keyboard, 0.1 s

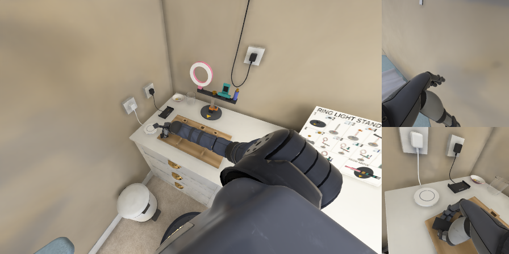R -175 677 514, -37 93 -6, -16 0 99, 24, tips 15 27 125, 24 65 126, 7 67 125, -10 40 66, -22 39 59. L -625 275 -131, -35 61 70, 89 0 45, 96, tips 15 12 123, 21 -106 124, 4 -106 125, -13 -107 122, -28 -104 102. Base. Head -42 49. Camera 704, 0 76 65, 100 0 0

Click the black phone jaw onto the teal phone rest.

R> x15
